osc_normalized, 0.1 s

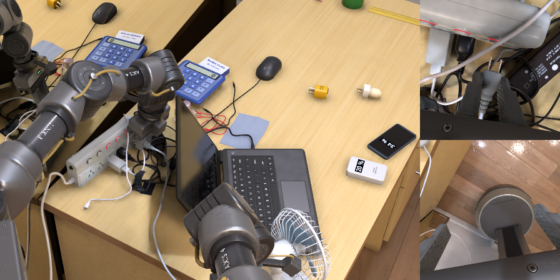R 456 40 297, 0 0 -100, 0 -100 0, 110. L 460 731 60, -13 19 -97, 81 58 0, 20. Camera 180 -559 1337, 24 68 -69, 95 -31 3

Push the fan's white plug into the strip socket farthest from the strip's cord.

[0.000, 0.000, 0.000, 0.000, 0.000, 0.000, -1.00, 0.000, 0.000, 0.000, 0.000, 0.000, 0.000, 1.00]
